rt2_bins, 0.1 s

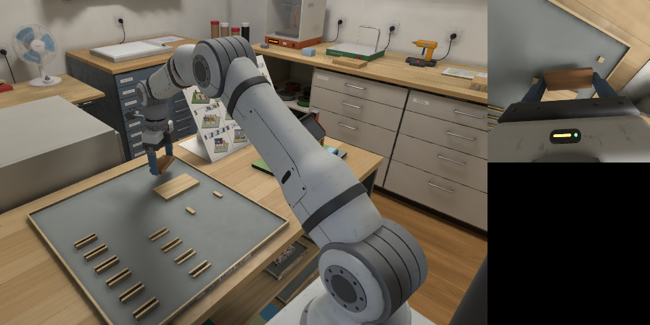R 750 -49 58, 1 0 -100, 55 -83 0, 89. Base. Camera -56 345 585, 63 -57 -52, -67 -74 1

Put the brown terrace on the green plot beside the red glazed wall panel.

0 113 117 129 128 129 125 71 128 128 128
